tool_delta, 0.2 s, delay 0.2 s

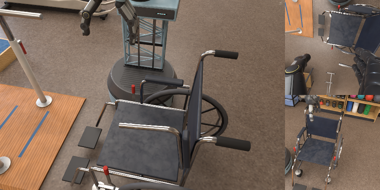R -108 398 641, -7 99 -13, 99 6 -11, 138, tips 0 -82 176, 30 79 178, 0 79 178, -30 79 178. Camera 1523, 0 74 67, 100 0 0

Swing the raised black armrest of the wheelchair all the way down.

R463555528509467470473t500512500i500483499m500483499r500483499
